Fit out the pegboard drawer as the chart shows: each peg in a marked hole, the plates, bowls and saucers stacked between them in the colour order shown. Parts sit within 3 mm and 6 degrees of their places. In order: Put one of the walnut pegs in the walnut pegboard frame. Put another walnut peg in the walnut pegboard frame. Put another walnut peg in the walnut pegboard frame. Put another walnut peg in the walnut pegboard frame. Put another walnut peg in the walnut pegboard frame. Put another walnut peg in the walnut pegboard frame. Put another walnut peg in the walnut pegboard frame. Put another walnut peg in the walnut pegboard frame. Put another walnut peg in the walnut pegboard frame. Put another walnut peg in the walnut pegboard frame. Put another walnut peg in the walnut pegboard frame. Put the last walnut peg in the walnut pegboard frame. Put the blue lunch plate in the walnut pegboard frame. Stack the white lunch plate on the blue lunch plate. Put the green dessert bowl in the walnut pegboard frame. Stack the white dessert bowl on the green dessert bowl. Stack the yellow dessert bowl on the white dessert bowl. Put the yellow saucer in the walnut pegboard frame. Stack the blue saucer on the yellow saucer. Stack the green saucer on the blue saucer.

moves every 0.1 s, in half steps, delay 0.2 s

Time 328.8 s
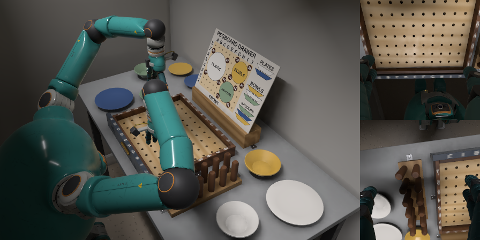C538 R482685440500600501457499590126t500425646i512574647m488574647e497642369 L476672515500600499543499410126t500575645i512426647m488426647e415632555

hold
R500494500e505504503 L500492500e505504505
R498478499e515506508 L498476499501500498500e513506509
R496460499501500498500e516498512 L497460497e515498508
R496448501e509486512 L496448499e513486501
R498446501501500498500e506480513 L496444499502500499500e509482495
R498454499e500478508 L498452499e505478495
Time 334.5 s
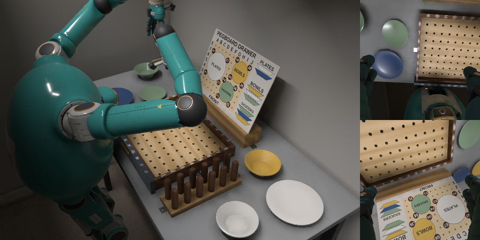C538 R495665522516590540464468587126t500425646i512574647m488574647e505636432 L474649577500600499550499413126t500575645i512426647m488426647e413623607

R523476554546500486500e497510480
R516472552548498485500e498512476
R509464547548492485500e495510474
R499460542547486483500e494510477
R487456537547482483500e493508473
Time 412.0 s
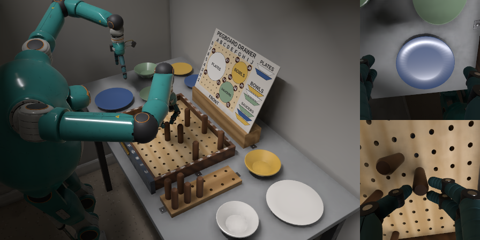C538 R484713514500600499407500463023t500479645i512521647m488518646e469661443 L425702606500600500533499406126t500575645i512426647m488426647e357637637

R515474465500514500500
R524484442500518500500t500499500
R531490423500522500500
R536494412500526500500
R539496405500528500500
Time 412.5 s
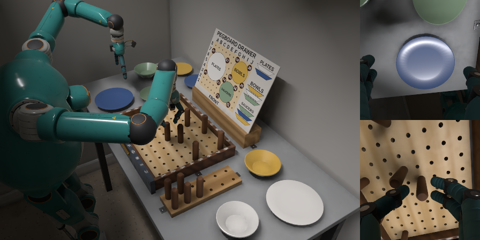C538 R488705505500600500404500473031t500475645i512524647m488523646e469657436 L425702606500600499533499406126t500575645i512426647m488426647e357637637

R542498402500528500500
R542500402500528500500
R540502402500528500500
R540504402500528500500
R542504402500528500500
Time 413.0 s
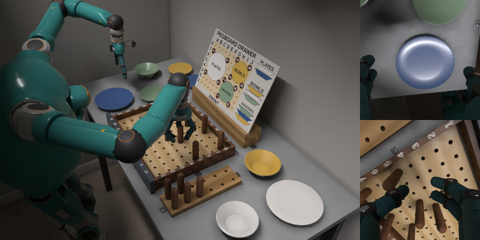C538 R498705479500600500400500499031t500475645i512524647m488524646e463655416 L425702606500600499533499406126t500575645i512426647m488426647e357637637

R541506404500528500500
R537508407500528500500
R535508414500526500500
R532510425500522500500
R527514439499518498500
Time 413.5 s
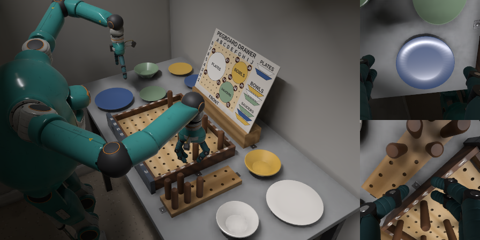C538 R508706453500600501403500525031t500475645i512524647m488524646e456654403 L425702606500600499533499406126t500575645i512426647m488426647e357637637

R521520453498516499500
R514524467498512501500
R506532484500506500500
R501536496
R500528500
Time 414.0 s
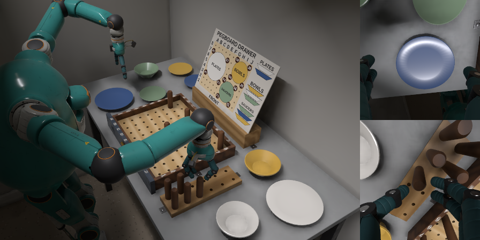C538 R514711439500600500408500539031t500475645i512524647m488524646e453655398 L425702606500600500533499406126t500575645i512426647m488426647e357637637

R500518500
hold
hold
hold
R499500502t500508500i500495500m500492500
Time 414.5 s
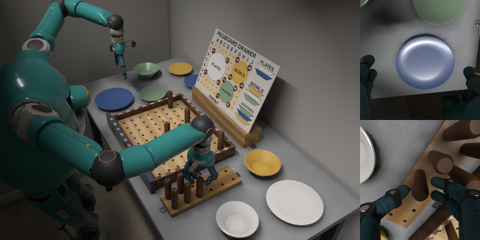C538 R514716439500600500408500539031t500475645i512524647m488524646e452657398 L425702606500600500533499406126t500575645i512426647m488426647e357637637

R499498502t500510500m500490500
Rt500505500i500495500m500495500
Rt500505500i500495500m500495500
Rt500499500i500495500m500501500
Rt500506498i500496499m500495499
Rt500517492i500489495m500488495
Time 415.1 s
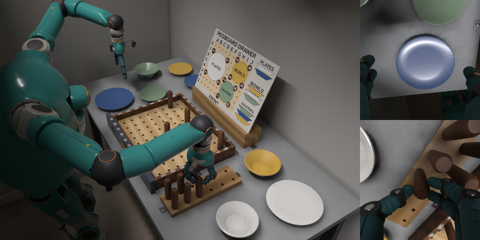C538 R514716439500600500408500539019t500482646i512519647m488517647e453657398 L425702606500600500533499406126t500575645i512426647m488426647e357637637

R500498500t500523489i500485493m500484493
R500492500t500516493i500489495m500488495
R500482500i500489496m500488496
R501466502t500516494i500488496
R500452506500496500500t500517493m500487495
